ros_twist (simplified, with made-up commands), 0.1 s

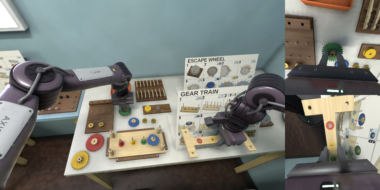R 319 -334 143, -1 0 -100, 100 0 -1, 29. L 580 49 40, -1 0 -100, 0 -100 0, 27. Base. Head -6 49. Camera 135 -10 667, 65 -7 -75, -10 -99 0

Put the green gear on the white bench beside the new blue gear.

right_twist: {linear: {x: 0.000, y: 0.000, z: 0.000}, angular: {x: 0.00, y: 0.00, z: 0.00}}
right_gripper: {position: 0.019}
left_twist: {linear: {x: -0.004, y: 0.003, z: -0.054}, angular: {x: 0.00, y: 0.00, z: 0.00}}
left_gripper: {position: 0.044}
cmd_vel: {linear: {x: 0.000, y: 0.000}, angular: {z: 0.00}}
head: {pan: 0.00, tilt: 0.00}
